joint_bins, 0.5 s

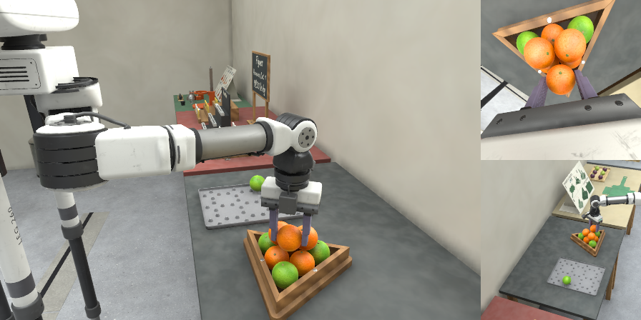R joints 78 98 -92 102 -83 86 -40, 694 -232 919, 0 0 -100, 90 -44 0, 52. Torso joints 633. Base. Camera 516 -804 1325, 13 92 -37, 99 -14 -2

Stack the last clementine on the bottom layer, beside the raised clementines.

127 123 121 128 122 123 129 161 128 128 128 128
